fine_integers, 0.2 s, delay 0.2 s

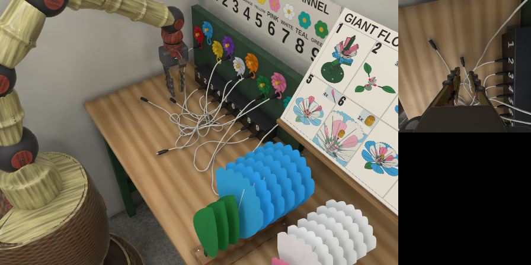R 590 164 85, -1 4 -100, 100 -4 -1, 24. Camera 179 -831 919, 32 63 -71, 88 -48 -4
58965,16446,8541,-22436,-21471,-349,2353

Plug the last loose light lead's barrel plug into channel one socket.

58718,18361,4802,-19639,-23955,-401,2355
